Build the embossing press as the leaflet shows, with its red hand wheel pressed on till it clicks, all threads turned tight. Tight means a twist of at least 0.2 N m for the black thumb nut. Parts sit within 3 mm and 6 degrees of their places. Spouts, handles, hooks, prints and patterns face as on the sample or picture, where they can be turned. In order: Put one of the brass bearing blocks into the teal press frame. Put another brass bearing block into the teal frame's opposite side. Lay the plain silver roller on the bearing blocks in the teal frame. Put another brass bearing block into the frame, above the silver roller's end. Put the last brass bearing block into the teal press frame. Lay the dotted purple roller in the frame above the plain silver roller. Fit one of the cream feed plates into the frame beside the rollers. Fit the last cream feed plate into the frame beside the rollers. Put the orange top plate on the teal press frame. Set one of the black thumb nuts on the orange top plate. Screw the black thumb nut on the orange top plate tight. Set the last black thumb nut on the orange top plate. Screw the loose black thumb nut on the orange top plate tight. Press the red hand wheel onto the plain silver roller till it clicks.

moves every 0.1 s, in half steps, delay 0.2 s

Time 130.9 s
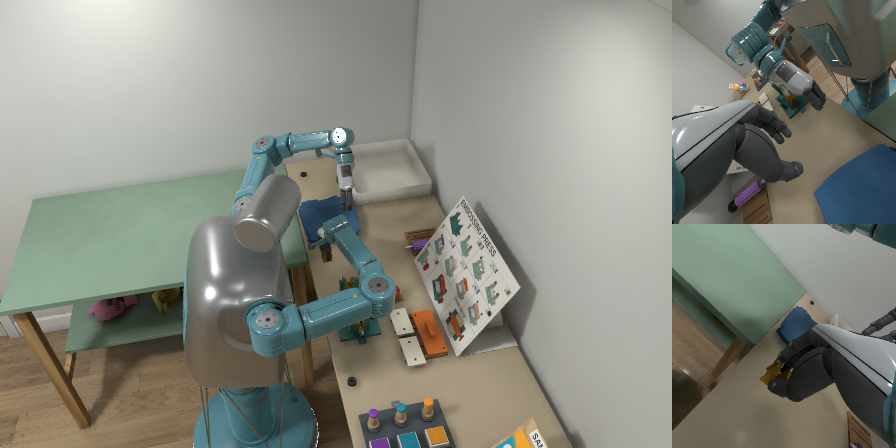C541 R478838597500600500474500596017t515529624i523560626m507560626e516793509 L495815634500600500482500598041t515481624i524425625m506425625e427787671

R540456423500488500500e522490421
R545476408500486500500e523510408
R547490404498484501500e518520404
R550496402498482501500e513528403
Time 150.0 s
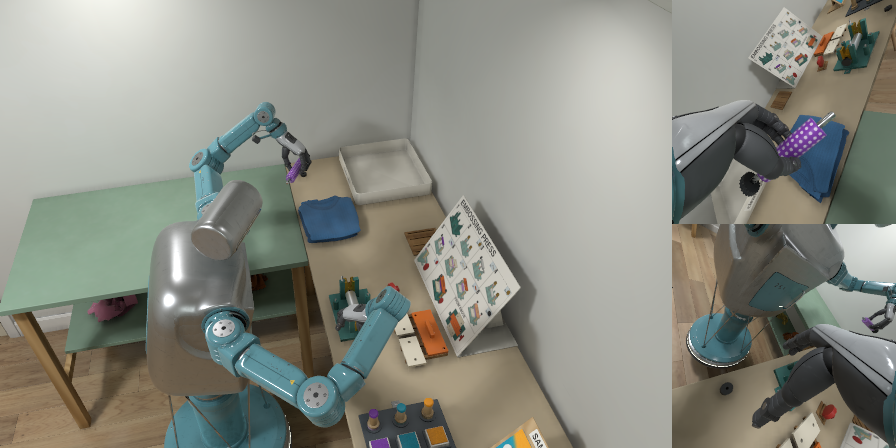C541 R501819494500600500427500568096t515488623i524606624m507606626e480792427 L453801664499600500405499531027t515474624i524432625m506432625e374794664

L542522400500488500500
L542522400499486498500
L541520399501486497500
L541520399500488500500
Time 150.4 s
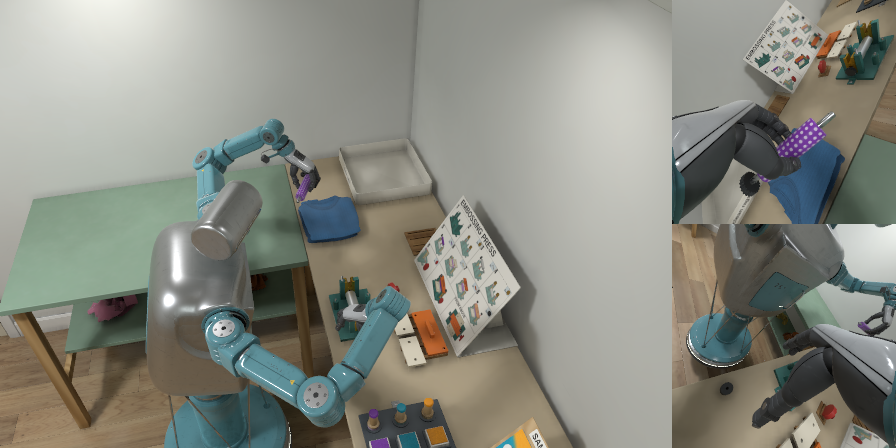C541 R501819494500600500427500568096t515488623i524606624m507606626e480792427 L461806643499600501402499522027t515474624i524432625m506432625e377793665

L542522400500488500500
L542522400499486498500e590482503
L542520400499486498500e599476494
L542520400499486498500
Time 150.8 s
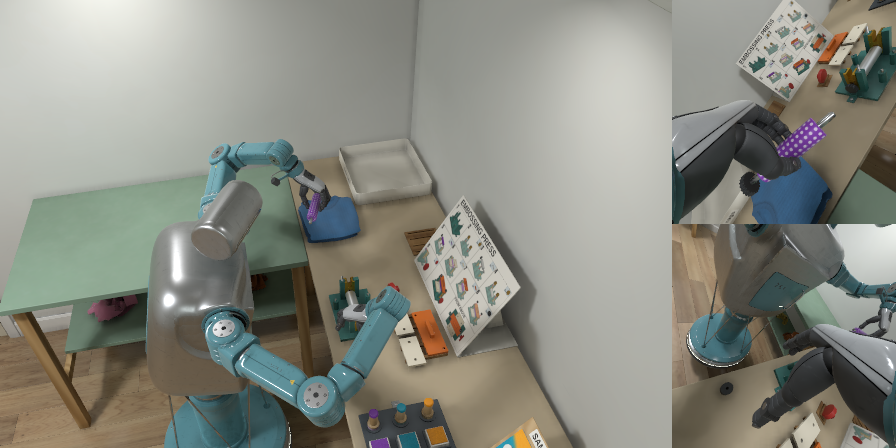C541 R501819494500600500427500568096t515488623i524606624m507606626e480792427 L470811622499600501401499513027t515474624i524432625m506432625e391791666

L542522400500486500500
L542522400500486500500
L541522399499486498500e620480449
L541522399499486498500
